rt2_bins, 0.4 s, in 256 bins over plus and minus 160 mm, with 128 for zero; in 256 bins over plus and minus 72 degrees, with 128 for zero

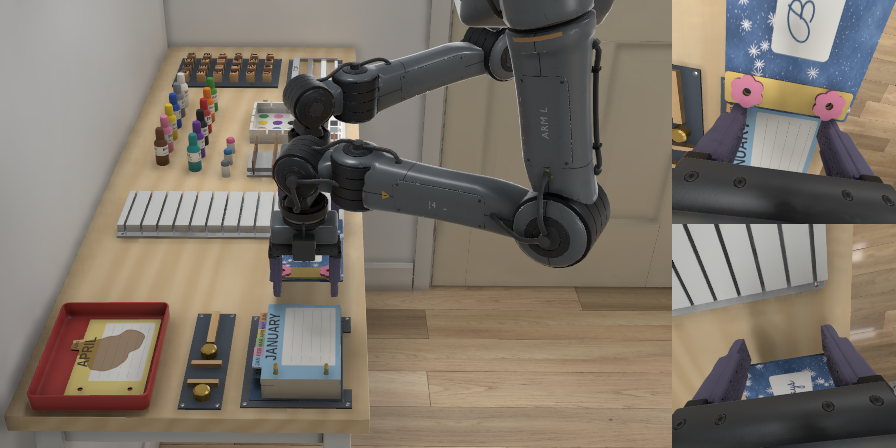R 287 -103 76, 0 3 -100, -100 -1 0, 76. L 286 101 75, 0 -3 -100, -100 -1 0, 75. Base. Camera 232 1183 872, 1 -84 -54, -100 -1 1

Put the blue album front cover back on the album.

0 128 189 128 128 128 128 50 128 189 128 128 128 128 53 128 128 128
